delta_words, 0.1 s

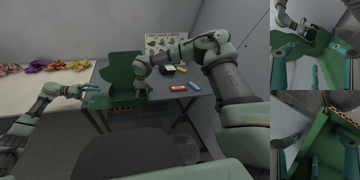R 41 485 426, 5 100 1, -99 5 -14, 93, tips 0 -52 147, 48 29 146, -48 28 147. L -240 421 379, 97 23 11, -2 49 -87, 90, tips 0 53 146, 46 -26 147, -46 -27 147. Base. Head -8 46. Camera 1304, 0 72 69, 100 0 0

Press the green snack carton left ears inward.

R right 1 down 13 near 2 tipright 1 open 8t500500500i507507500m499499500 L right 56 down 20 away 10 ccw 2 open 1t500500500i501500500m499499500 B500500500
